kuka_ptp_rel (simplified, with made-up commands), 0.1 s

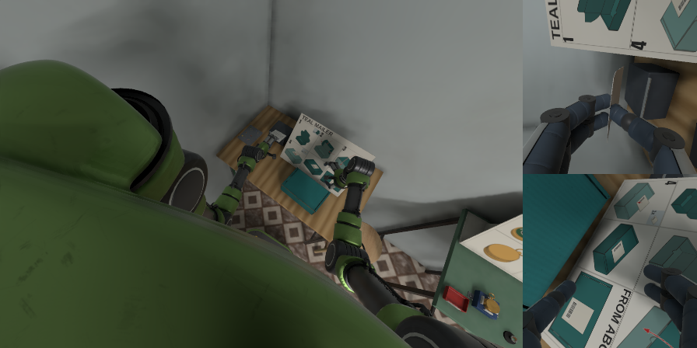R joints -12 14 82 7 -102 -25, 586 -53 156, 41 46 -79, 69 41 60, 75, tips 0 -47 146, 12 45 147, -12 46 147. L joints 12 -6 92 9 -49 -19, 613 288 174, 98 -3 -22, -22 5 -98, 0, tips 0 6 144, 12 -6 146, -12 -6 146. Torso joints 791. Base. Camera 85 33 974, 35 22 -91, 53 -85 0

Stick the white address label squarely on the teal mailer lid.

R: PTP_REL {A1 -0.82, A2 -1.50, A3 2.54, A4 1.64, A5 0.45, A6 7.29}
R: GRIP(75.8)
L: PTP_REL {A1 -3.56, A2 -1.91, A3 1.60, A4 -3.01, A5 0.13, A6 4.61}
